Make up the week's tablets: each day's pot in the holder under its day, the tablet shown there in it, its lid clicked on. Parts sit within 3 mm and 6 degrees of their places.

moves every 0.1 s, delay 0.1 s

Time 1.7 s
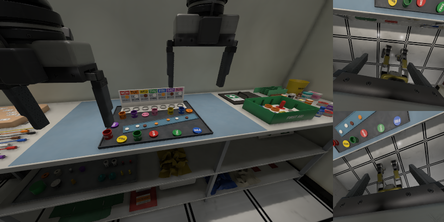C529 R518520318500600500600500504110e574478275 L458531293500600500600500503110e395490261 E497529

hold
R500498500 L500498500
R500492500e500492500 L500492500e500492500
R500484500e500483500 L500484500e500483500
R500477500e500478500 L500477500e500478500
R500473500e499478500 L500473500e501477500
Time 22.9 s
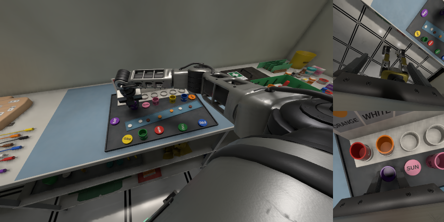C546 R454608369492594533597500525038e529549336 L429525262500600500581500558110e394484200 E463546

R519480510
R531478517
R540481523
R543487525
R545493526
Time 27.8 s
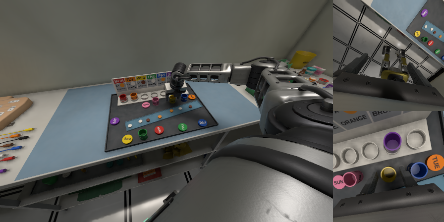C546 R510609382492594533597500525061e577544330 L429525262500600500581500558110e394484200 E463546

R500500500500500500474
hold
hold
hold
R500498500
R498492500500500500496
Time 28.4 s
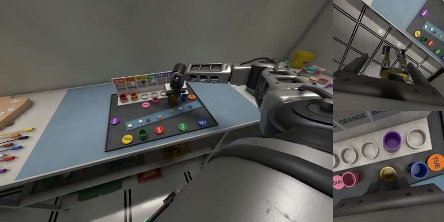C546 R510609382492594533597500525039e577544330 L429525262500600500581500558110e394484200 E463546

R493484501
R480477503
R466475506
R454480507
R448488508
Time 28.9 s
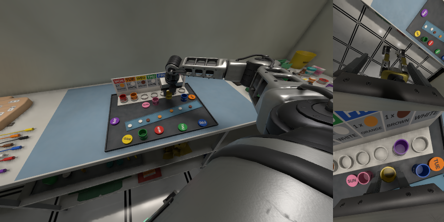C546 R500599384492594533597500525039e566543335 L429525262500600500581500558110e394484200 E463546

R446495508
R447500508
R453504507
R461506506
R473507504
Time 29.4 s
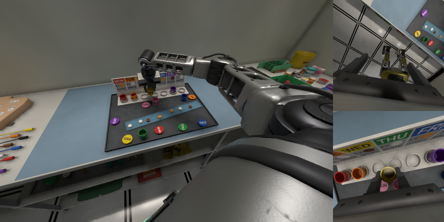C546 R473598388492594533597499524039e540545338 L429525262500600500581500558110e394484200 E463546

R485507502
R494504501
hold
hold
hold
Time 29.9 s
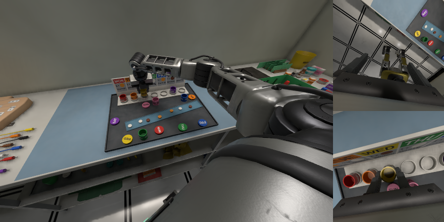C546 R467601389492594533597500525039e535545338 L429525262500600500581500558110e394484200 E463546

hold
R501508500
R501515500
R500515500
R500509501500500501512
hold
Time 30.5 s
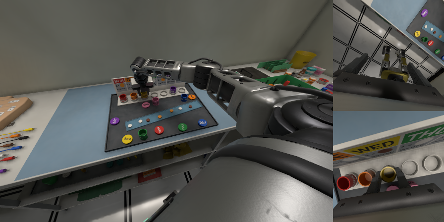C546 R467606389492594533597500525039e535547338 L429525262500600500581500558110e394484200 E463546

R501501500
hold
R500499499
R500492498
R501483494
R502476480
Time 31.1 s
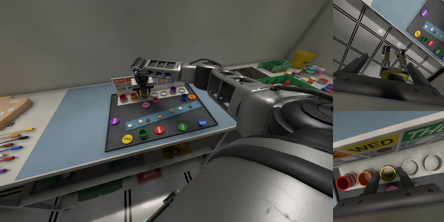C546 R467605389491594533597500525051e536547338 L429525262500600500581500558110e394484200 E463546

R504474465
R506480454
R506489447500500499505
R506496444
R507500444499500500503
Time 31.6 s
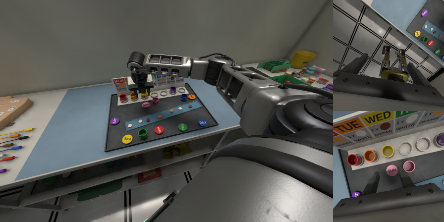C546 R469594370491594534597500525056e545544339 L429525262500600500581500558110e394484200 E463546

R507504444
R507507444
R506509443
R506510445
R506511451
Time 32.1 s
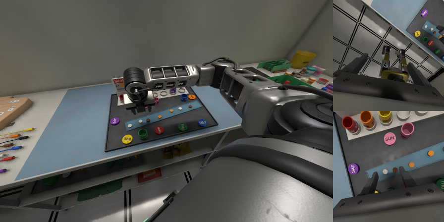C546 R472597337491594533597501525059e546548338 L429525262500600500581500558110e394484200 E463546

R505511459
R503510472
R501508483
R501504493
hold
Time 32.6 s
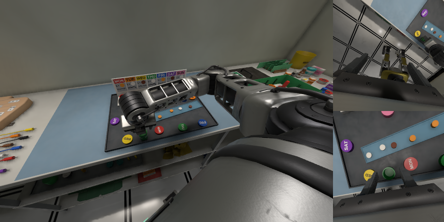C546 R474601321491594533597501525059e542552337 L429525262500600500581500558110e394484200 E463546

R500501500
hold
hold
hold
R499506500
R499512500
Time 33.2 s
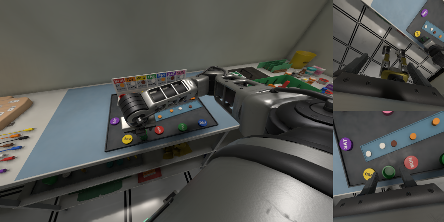C546 R474602321491594533597501525059e542553336 L429525262500600500581500558110e394484200 E463546

R499515500
R499514500
R500511500
R500507500
hold
